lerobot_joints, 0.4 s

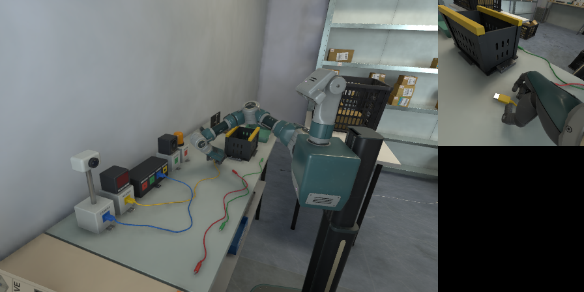R joints 105 51 -126 92 -88 111 34, 455 -397 17, 11 -47 -87, -98 -20 -1, 19, tips 17 23 106, 17 71 108, 7 44 74, -10 40 66, -22 39 59. Torso joints 657. Base. Camera 326 812 630, 9 -92 -39, -99 -12 5
{"j1.pos": 105.2, "j2.pos": 51.4, "j3.pos": -125.9, "j4.pos": 91.6, "j5.pos": -87.9, "j6.pos": 110.9, "j7.pos": 33.7, "grip.pos": 20, "thumb_x.pos": 17.1, "thumb_y.pos": 23.2, "thumb_z.pos": 106.3, "index_x.pos": 16.8, "index_y.pos": 70.6, "index_z.pos": 107.6, "middle_x.pos": 6.6, "middle_y.pos": 44.0, "middle_z.pos": 74.3, "ring_x.pos": -10.0, "ring_y.pos": 40.1, "ring_z.pos": 66.5, "little_x.pos": -21.6, "little_y.pos": 39.2, "little_z.pos": 59.4, "t1.pos": 657.0, "forward.pos": 0.0, "left.pos": 0.0, "turn_left.pos": 0.0}

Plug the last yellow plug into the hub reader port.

{"j1.pos": 105.7, "j2.pos": 51.0, "j3.pos": -127.8, "j4.pos": 91.3, "j5.pos": -87.8, "j6.pos": 109.3, "j7.pos": 33.1, "grip.pos": 13, "thumb_x.pos": 17.1, "thumb_y.pos": 25.3, "thumb_z.pos": 106.3, "index_x.pos": 16.8, "index_y.pos": 68.4, "index_z.pos": 107.6, "middle_x.pos": 5.6, "middle_y.pos": 44.0, "middle_z.pos": 74.3, "ring_x.pos": -10.0, "ring_y.pos": 40.1, "ring_z.pos": 65.5, "little_x.pos": -20.6, "little_y.pos": 39.3, "little_z.pos": 59.4, "t1.pos": 656.9, "forward.pos": 0.0, "left.pos": 0.1, "turn_left.pos": 0.0}
